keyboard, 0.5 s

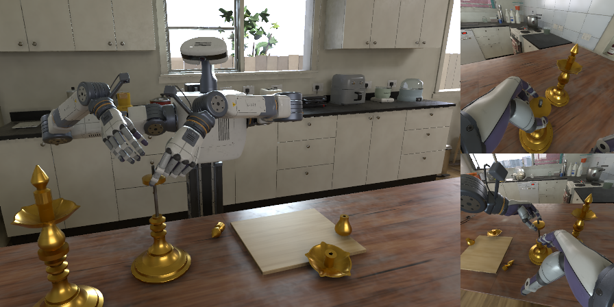R -248 236 862, 63 77 8, 13 0 -99, 96, tips 15 -12 123, 21 106 124, 4 106 125, -13 107 122, -28 104 102. L -178 262 705, -62 78 -5, -8 0 100, 30, tips 15 -16 124, 14 -77 125, 6 -45 63, -10 -43 56, -22 -42 51. Base. Camera 505, 0 29 96, 100 2 0

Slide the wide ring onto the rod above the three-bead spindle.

L> f72 x15
